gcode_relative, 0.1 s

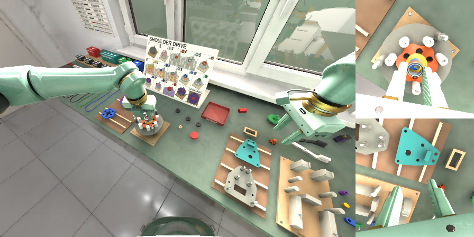R 409 -333 172, -1 0 -100, 100 0 -1, 40. L 542 137 95, 13 -1 -99, -10 -100 0, 24. Base. Head 0 51. Camera 212 0 495, 63 0 -78, 0 -100 0

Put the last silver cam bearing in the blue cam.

T2 G91 G1 X-0.4 Y0.0 Z-0.1 A-0.2 B-1.9 C0.0 S0.4
